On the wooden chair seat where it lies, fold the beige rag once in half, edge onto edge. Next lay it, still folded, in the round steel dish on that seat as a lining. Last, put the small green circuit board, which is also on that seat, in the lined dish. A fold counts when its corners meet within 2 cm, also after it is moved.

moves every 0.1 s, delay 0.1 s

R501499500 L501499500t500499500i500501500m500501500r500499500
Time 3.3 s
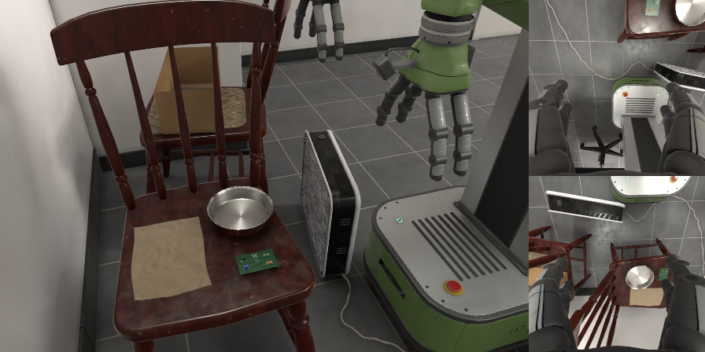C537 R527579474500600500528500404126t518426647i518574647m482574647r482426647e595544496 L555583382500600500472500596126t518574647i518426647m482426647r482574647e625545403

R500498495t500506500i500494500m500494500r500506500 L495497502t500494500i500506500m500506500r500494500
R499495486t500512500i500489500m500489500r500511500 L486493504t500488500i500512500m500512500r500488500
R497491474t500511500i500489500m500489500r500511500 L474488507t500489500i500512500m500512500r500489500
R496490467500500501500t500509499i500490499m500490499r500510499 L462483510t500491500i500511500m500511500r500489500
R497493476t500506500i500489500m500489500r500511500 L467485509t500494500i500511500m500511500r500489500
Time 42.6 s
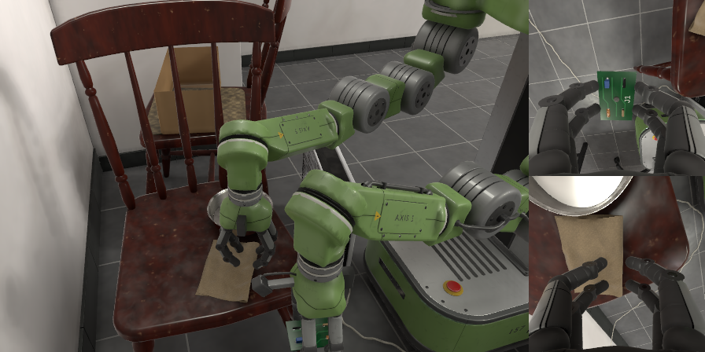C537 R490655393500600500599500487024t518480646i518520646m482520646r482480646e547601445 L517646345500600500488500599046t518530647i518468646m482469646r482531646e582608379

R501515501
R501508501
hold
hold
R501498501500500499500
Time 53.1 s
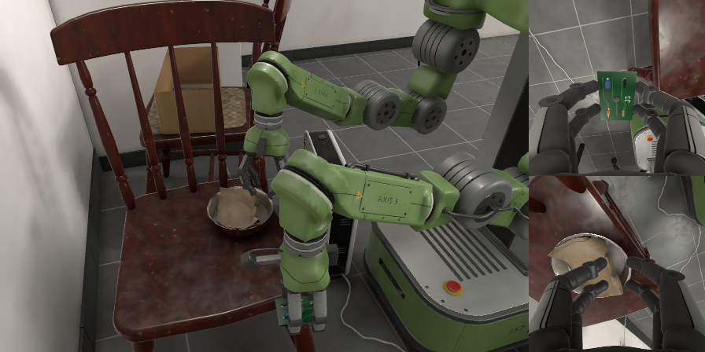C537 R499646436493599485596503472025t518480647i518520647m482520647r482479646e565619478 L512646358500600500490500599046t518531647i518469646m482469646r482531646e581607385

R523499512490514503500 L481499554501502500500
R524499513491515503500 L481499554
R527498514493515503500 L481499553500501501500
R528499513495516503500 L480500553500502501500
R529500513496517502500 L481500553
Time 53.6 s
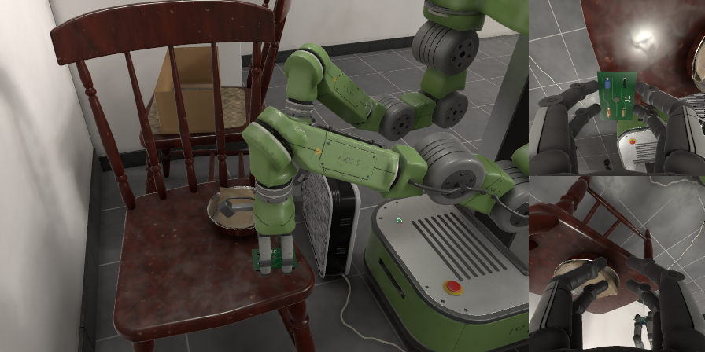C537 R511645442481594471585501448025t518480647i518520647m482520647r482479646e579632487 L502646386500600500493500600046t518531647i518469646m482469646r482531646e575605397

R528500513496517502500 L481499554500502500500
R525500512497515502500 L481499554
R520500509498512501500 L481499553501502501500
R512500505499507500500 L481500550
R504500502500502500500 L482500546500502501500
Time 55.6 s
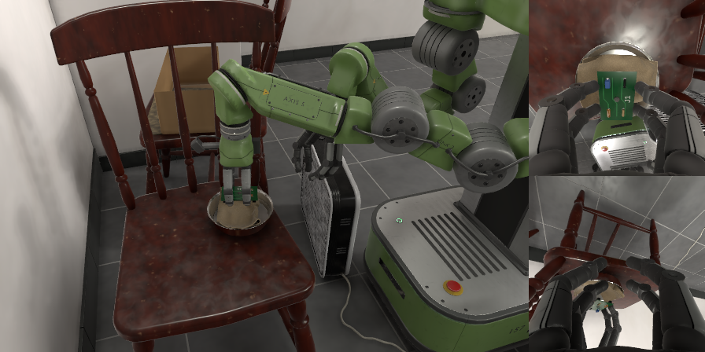C537 R525645448468591472566500425025t518480647i518520647m482520647r482479646e594641493 L484646431500600500498500600046t518531647i518469646m482469646r482531646e560595419

L499515500
L499522500
L498524500
L499522500t500494499m500507499r500492499
L499517499
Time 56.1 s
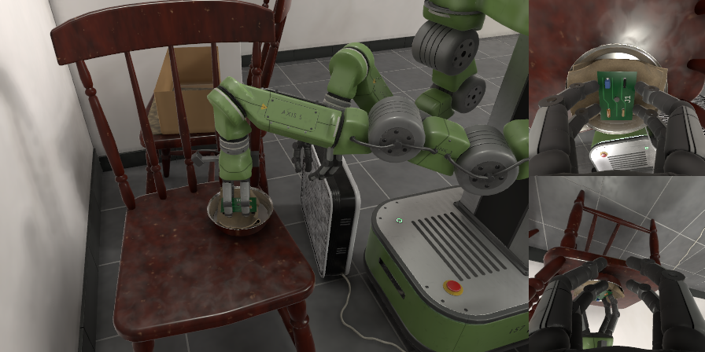C537 R525645448468591472566500425025t518480647i518520647m482520647r482479646e594641493 L483656431500600500498500600046t518531647i518469646m482469646r482531646e559600419

L500509500
Re497504498 Le497515501
Lt500493498m500509498r500491498e497513501
hold
hold
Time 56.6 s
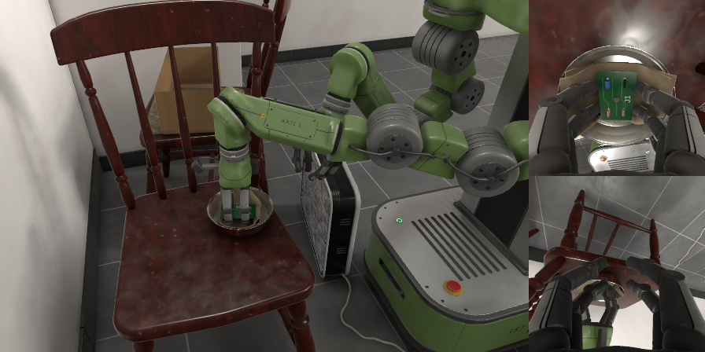C537 R525645448468591472566500425025t518480647i518520647m482520647r482479646e593642493 L483660431500600500498500600045t518530647i518469646m482469646r482531647e559603419

L501499499
L501500499
L501501500
hold
hold
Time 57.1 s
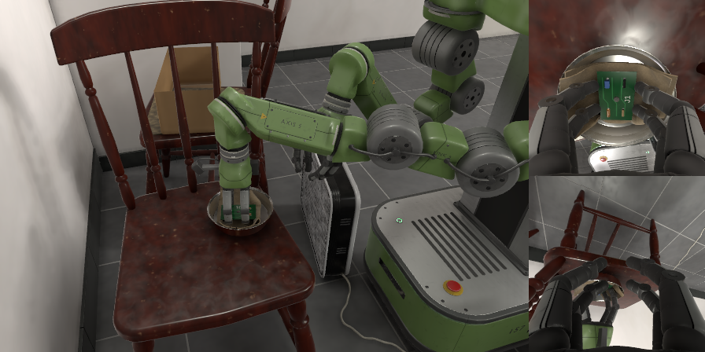C537 R525645448468591472566500425025t518480647i518520647m482520647r482479646e593642493 L483660431500600500498500600045t518530646i518469646m482469646r482531646e559604419

hold
hold
L500500499
hold
L501500500
L501500500
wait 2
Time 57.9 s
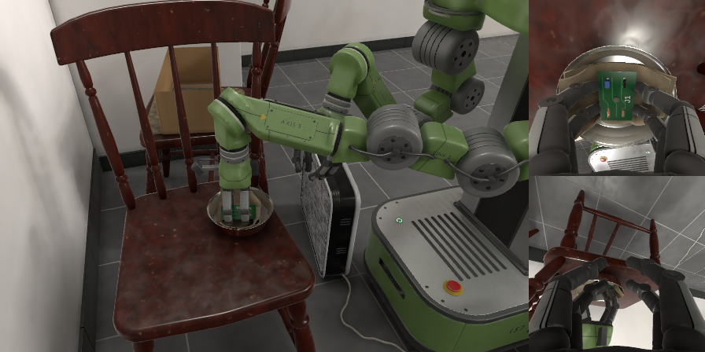C537 R525645448468591472566500425025t518480647i518520647m482520647r482479646e593642493 L483660431500600500498500600045t518530646i518468646m482469646r482531646e559604419

Lt500494499i500508499m500507499r500493499
Lt500499500i500502500m500502500r500498500
Lt500505500i500497500m500496500r500504500
Lt500507500i500495500m500494500r500506500
Lt500506500i500495500m500494500r500506500
L501499500m500497500r500505500
Lt500501500r500504500
Lr500503500
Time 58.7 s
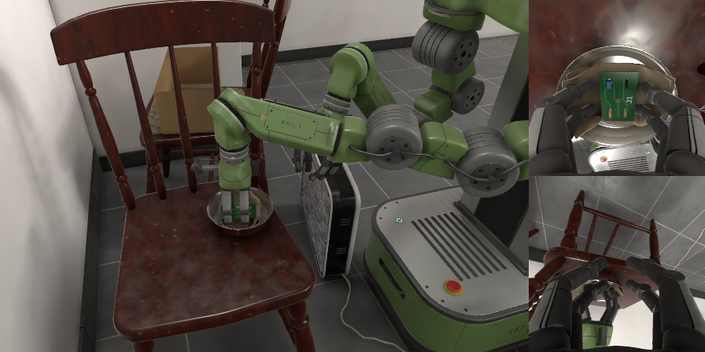C537 R525645448468591472566500425025t518480647i518520647m482520647r482479646e593642493 L483660431500600500498500600057t518537646i518464646m482463646r482536647e559604419

L501495500r500501500
L501488500e498497500
L501477499r500499500e497493500
L501466499e497487500
L502458496e497480498
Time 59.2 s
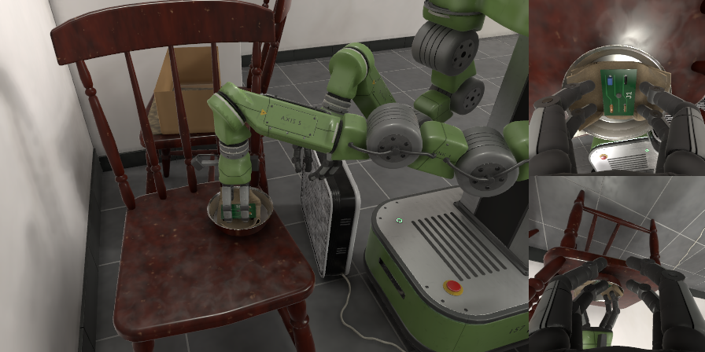C537 R525645448468591472566500425025t518480647i518520647m482520647r482479646e593642493 L483656431500600500498500600058t518537646i518463646m482463646r482538646e559603419

L504456490e498476495
L505457485e500476492
Re500501500 L506461481e500479491
Re499502500 L506469482e501482491
Re499502499 L505478486e501485493
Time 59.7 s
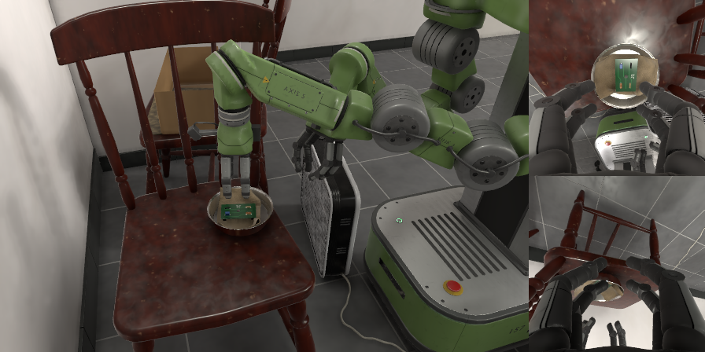C537 R525645448468591472566500425025t518480647i518520647m482520647r482479646e594642493 L484634426499600500498500600058t518537646i518463646m482463646r482538647e559592416

L503487492
L502494496
hold
hold
hold
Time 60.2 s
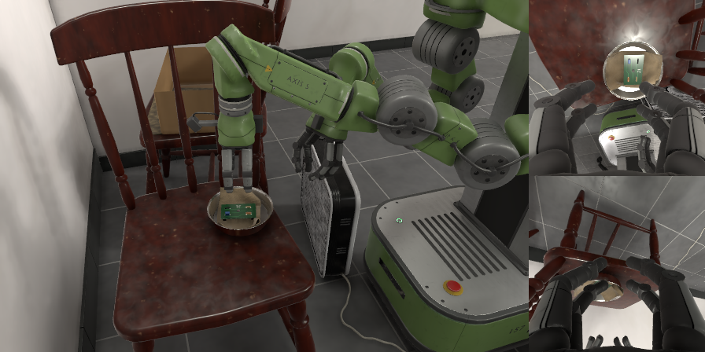C537 R525645448468591472566500425025t518480647i518520647m482520647r482479646e593642492 L486628422500600500498500600058t518537646i518463646m482463646r482538647e559587414

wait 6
L501500499
hold
hold
L501499500
hold
hold
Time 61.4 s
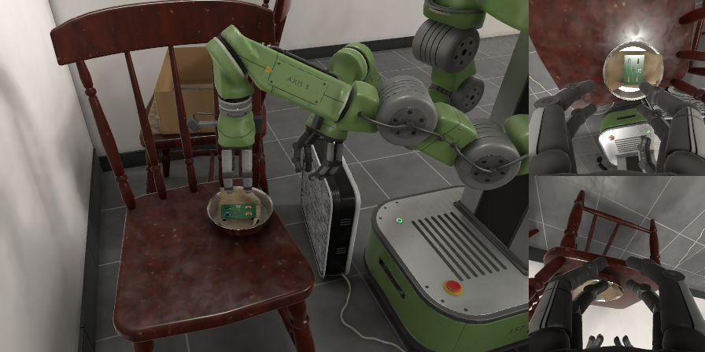C537 R525645448468591472566500425025t518480647i518520647m482520647r482479646e593642492 L486628421500600500498500600058t518537646i518463646m482463646r482538647e559587414

hold
hold
hold
hold
hold
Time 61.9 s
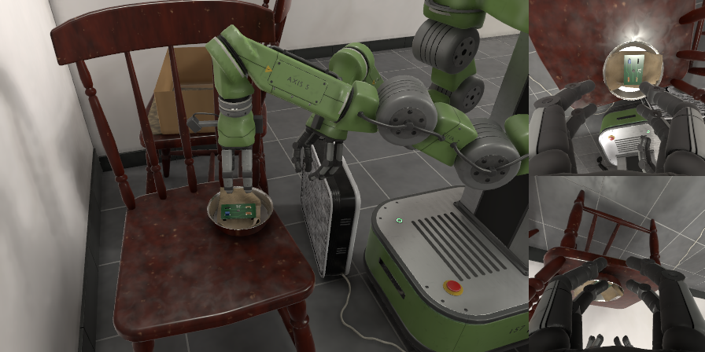C537 R525645448468591472566500425025t518480647i518520647m482520647r482479646e593642492 L486628421500600500498500600058t518537646i518463646m482463646r482538647e559587414

done
